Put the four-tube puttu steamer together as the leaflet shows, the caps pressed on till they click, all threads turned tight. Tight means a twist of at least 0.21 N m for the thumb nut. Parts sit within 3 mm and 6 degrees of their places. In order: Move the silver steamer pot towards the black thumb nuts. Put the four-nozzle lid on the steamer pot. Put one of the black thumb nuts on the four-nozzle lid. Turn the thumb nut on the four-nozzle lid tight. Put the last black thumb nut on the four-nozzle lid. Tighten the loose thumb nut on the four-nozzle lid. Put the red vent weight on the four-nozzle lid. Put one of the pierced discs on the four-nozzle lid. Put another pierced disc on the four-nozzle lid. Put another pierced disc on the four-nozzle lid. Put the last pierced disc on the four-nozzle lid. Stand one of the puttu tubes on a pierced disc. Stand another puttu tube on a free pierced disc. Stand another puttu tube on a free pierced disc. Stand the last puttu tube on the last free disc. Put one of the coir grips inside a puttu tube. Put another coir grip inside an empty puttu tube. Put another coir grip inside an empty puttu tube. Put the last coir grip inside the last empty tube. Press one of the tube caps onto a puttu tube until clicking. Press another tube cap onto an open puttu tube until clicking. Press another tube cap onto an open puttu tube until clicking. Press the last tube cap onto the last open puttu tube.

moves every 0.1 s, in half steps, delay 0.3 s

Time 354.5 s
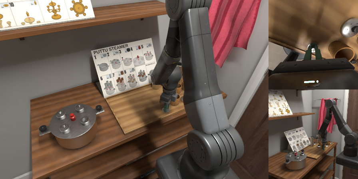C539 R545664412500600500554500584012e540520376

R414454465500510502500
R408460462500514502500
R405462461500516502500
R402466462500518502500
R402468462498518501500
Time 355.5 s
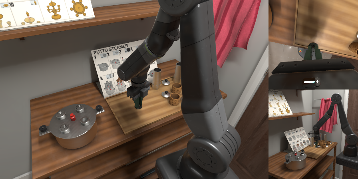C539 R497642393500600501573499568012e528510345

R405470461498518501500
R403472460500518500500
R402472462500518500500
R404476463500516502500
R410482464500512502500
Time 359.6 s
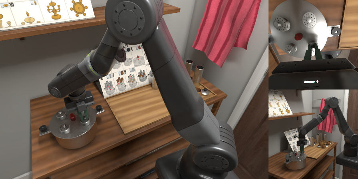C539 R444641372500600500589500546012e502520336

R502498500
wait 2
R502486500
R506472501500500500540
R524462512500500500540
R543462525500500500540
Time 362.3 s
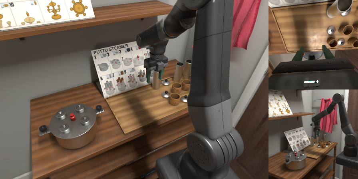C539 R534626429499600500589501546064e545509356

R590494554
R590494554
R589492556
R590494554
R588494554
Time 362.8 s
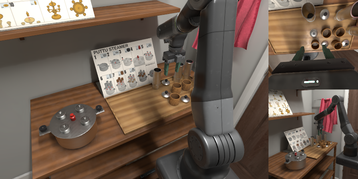C539 R559624445499600500589501546064e553513367

R588494554
R588496554
R588498554
R586502552
R581506548
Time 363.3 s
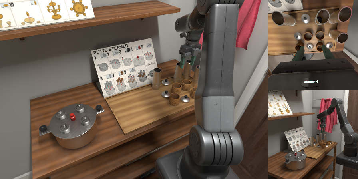C539 R584623460499600500589501546064e563520379

R568510541
R552514533
R534522521
R520528511
R509528504
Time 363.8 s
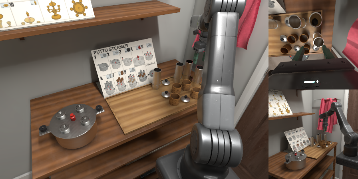C539 R602626472499600500589501546064e573531391

R502524500
R499514496
hold
hold
hold
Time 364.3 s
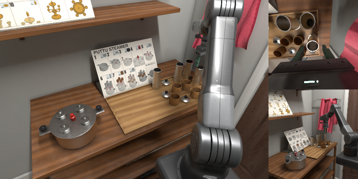C539 R605633473500600500589500546064e574534395

hold
hold
R497498497
R495498497
hold
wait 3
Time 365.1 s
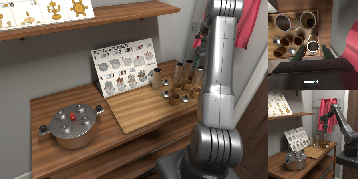C539 R604633473500600500589500546064e574534395

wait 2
R499506498
R499516496
R499526496
R499530498
R499532498
R499530496
R499524496
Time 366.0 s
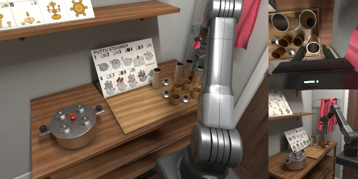C539 R604639473500600500589500546064e574536397

R499516498
hold
R500500498
R500498498500500500472
R499498498
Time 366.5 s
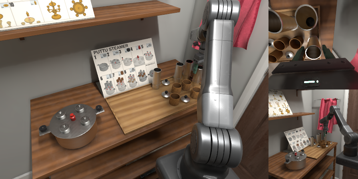C539 R604644473500600500589500546064e575538398

hold
hold
hold
hold
hold
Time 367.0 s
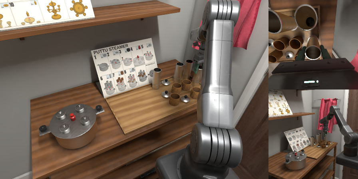C539 R604644473500600500589500546049e575538399

hold
R499484498
R499466498
R493440494
R486420490
R471414485
R458422478
R440438469
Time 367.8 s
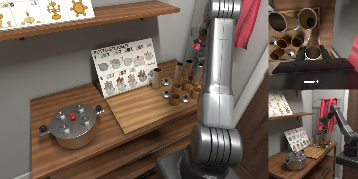C539 R603635473500600500589500546049e573533394

R427452462
R416468455
R408480453
R404486452
R404486452
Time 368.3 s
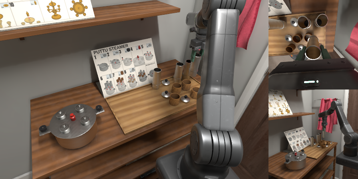C539 R588618465500600500589500546049e564522381

R405486451
R403488450
R404488452
R404488452
R405488451
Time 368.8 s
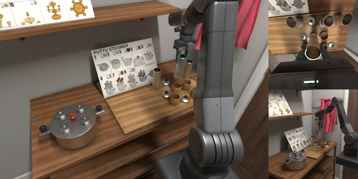C539 R559614451500600500589500546049e554514368

R405488451
R406488453
R406488453
R404488452
R405488451
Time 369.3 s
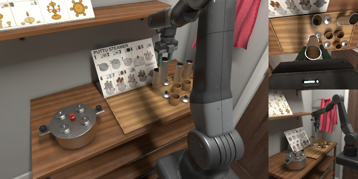C539 R535612440500600500589500546049e546509357

R407486451
R406486453
R406488453
R406488453
R406488453
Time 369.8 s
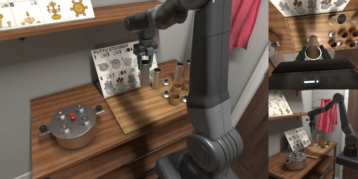C539 R509609427500600500589500546049e539508350

R406490453
R406488453
R406488453
R406488453
R408488453
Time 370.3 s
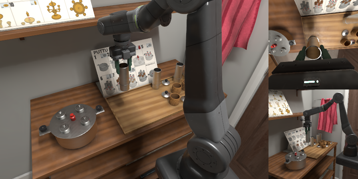C539 R482606414500600500589500546049e530509345

R408488453
R408488453
R406488453
R408488453
R408488453
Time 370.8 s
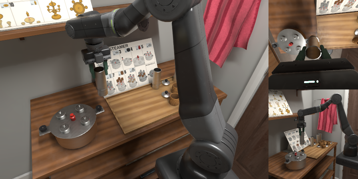C539 R456604401500600500589500546049e519512343

R408488453
R412492454500500500500
R418496458
R428504464
R443514470
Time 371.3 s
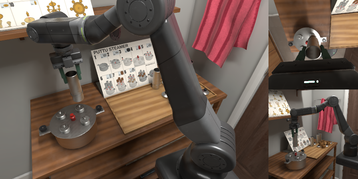C539 R427601387501600500589499546049e503520340

R464524479
R480532487
R493532494
R500526498
R502512499
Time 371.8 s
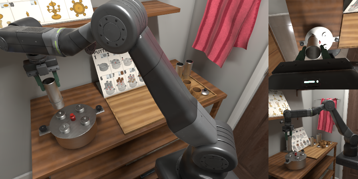C539 R413605381500600500589500546049e493527339

hold
hold
hold
hold
R504498499
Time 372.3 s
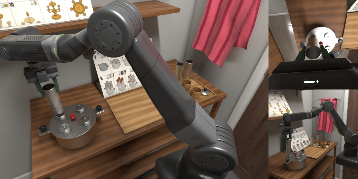C539 R412610380500600500589500546049e492528339

R506498499
R508496502
hold
hold
hold
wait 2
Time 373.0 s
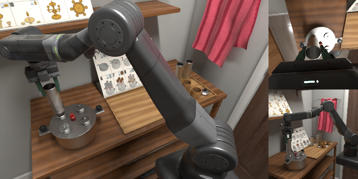C539 R413610381500600500589500546049e492528339

hold
R503500497
R503504497
R502508499
R502510499
R502508499
R502506499
R502508499
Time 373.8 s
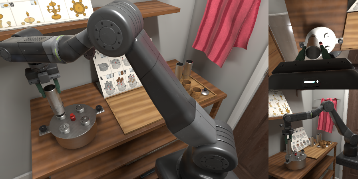C539 R413613380500600500589500546049e492528339

R502508499
R502508499
R503506497
R504506499
R504508499
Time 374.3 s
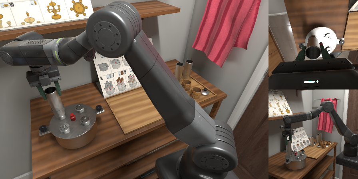C539 R413615380500600500589500546049e491529339

R502508499
R502508499
R502508499
R502506499
R502506499
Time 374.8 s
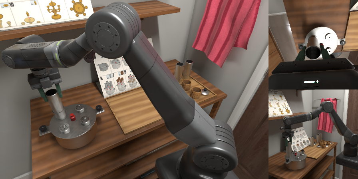C539 R413618380500600500589500546049e491529339

R502508499
R502508499
hold
hold
R502498499
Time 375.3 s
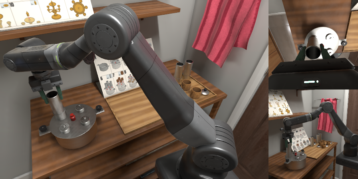C539 R413621380500600500589500546049e490530339

hold
hold
hold
R502498499500500500511
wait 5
R504486501
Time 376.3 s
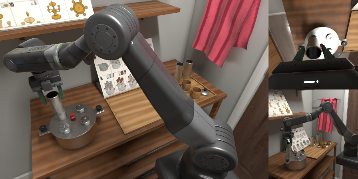C539 R413621380500600500589500546060e490530339

R504470501
R510446502
R519430509500500500504
R538434523
R557452536
R575474549501500502500
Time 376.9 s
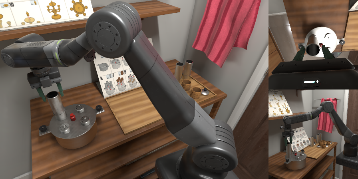C539 R414610381500600500589500546060e494527339

R585492555503500503500
R591504559506500501500
R590510561508500502500
R590512561507500504500
R590512561507500504500
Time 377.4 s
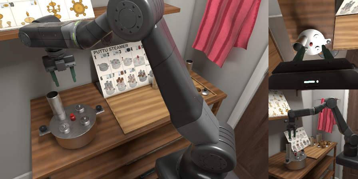C539 R434604395499600502589500546060e507518342

R590512561507500504500
R588512560508500502500
R590512561508500502500
R590512561507500504500
R591512559507500504500
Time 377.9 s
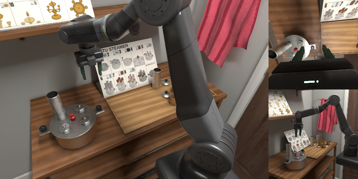C539 R456608410495600508589501546064e520513346

R591510559508500502500
R590512561508500502500
R590512561507502504500
R590512561507502504500
R591512559508500502500
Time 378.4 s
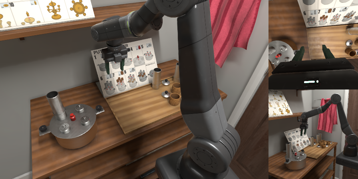C539 R481612427492599515589500546064e530510351

R589512558508500502500
R588512560507500504500
R588512560507500504500
R588514560508500502500
R587516558506500501500
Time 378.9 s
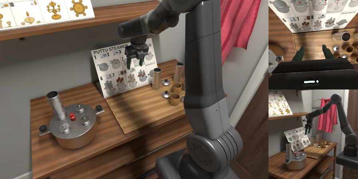C539 R508616446488597521589501546064e538511358

R582518553504500501500
R571522546
R557528536502502500500
R539534526
R523540514
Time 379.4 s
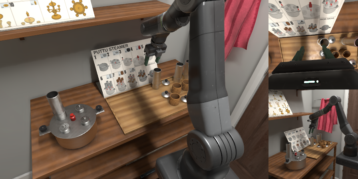C539 R529621461486596525589501546064e545515369

R509536504
R502528499
R501514496
hold
R500500498
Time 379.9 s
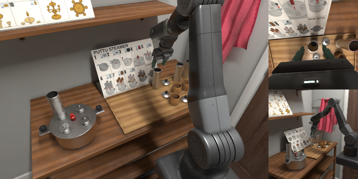C539 R537631466486596526589501545064e546519376

hold
hold
hold
R499498498
R497498497
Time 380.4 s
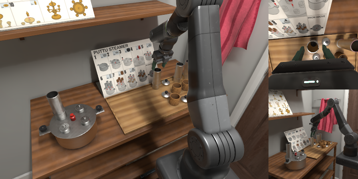C539 R537632466486596526589500545064e546519377

hold
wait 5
R500506498
R499516498
R499526498
R500532498
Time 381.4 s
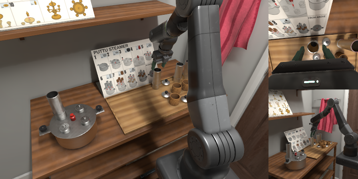C539 R536632466486596526589500545064e546520377

R501534496
R501532496
R500524498
R500516498
hold
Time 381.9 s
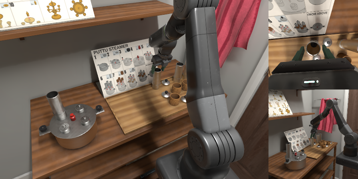C539 R536641466486596526589501545064e545523381

hold
R500498498502500500472
hold
hold
hold
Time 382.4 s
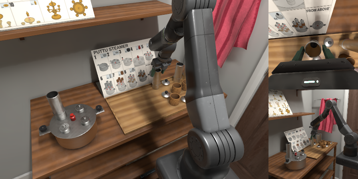C539 R536644466486595526589500545064e545524382

hold
hold
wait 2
R499484498
R497468497
R485450484
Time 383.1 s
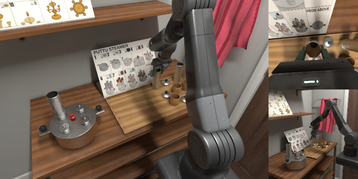C539 R536644466486595527589500545049e545524382

R470438470
R452438453
R437448438
R428456431
R427462429
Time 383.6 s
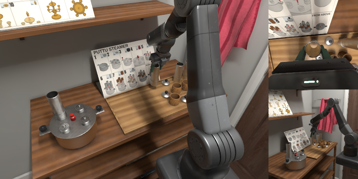C539 R528629458486595527589500545049e544517372

R427470427
R425474427
R423476426
R423476426
R425476425
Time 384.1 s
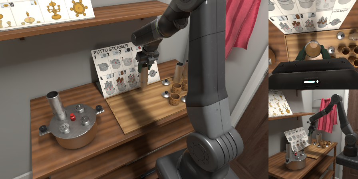C539 R509621441487595527589500545049e539509354

R425478425
R425478427
R425478427
R425476427
R425478427
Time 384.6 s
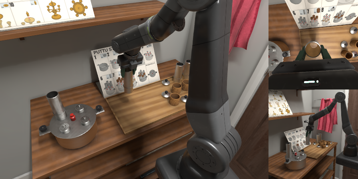C539 R488615420487595527589500545049e537506341

R423478426
R423478426
R425476428
R425478428
R425478427
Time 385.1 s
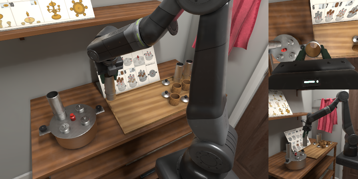C539 R466610400487595527589500545049e534505333

R425478427
R425480427498498500500
R425482428
R427486429
R432490432
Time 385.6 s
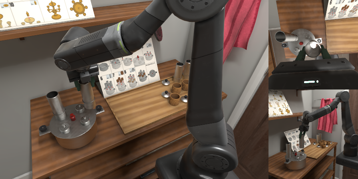C539 R445604380487595527589500545049e526507327

R442498443
R453504454
R469516468
R482524481
R494528492
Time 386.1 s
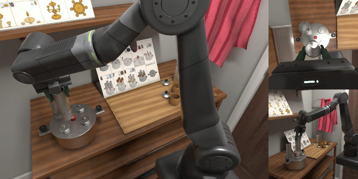C539 R427603363487596526589500546049e516511323

R500524498
R502514499
hold
hold
hold
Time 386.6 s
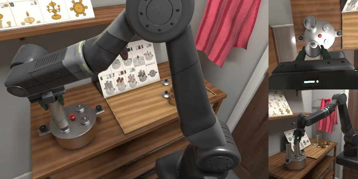C539 R424609360487596526589500546049e512513322

hold
hold
R503498503
hold
R504498501
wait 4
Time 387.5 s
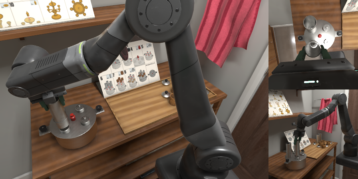C539 R424609360487596526589500546049e512513322

hold
R502500500
R502506500
R502510500
R502508500
R501508502
R501508502
R502508500
R502508500
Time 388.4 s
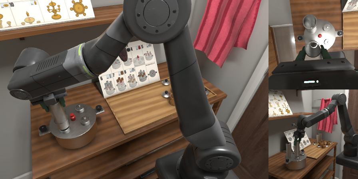C539 R424612361487596526589500546049e510513322

R502508500
R502508500
R502508500
R502508500
R502508499
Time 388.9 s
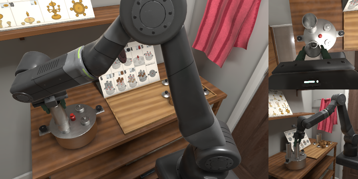C539 R424615361486596526589500546049e509514323

R502508499
R502508500
R502508500
R504508501
R504508501
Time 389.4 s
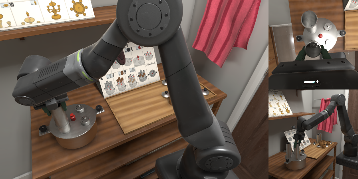C539 R424618361487596526589500546049e508515323

R502506500
R502504500
hold
hold
R502502500500500500511
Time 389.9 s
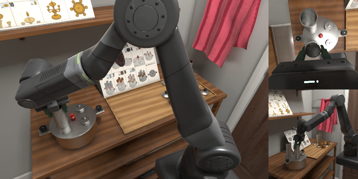C539 R424620361486596526589500546049e507515323

hold
hold
hold
hold
hold
R502484499
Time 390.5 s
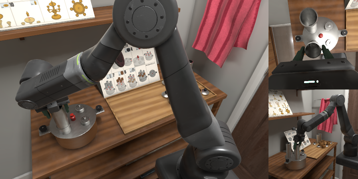C539 R424620361486596526589500546060e507515323

R504468501
R507444504
R516428510500500500504
R533430524
R552442539
R568460551
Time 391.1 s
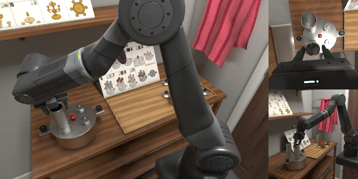C539 R425611361486596526589500546060e513512323

R580474560500498500500
R583486565500496500500
R585494566499496498500
R583496565499496498500
R584496563500496498500
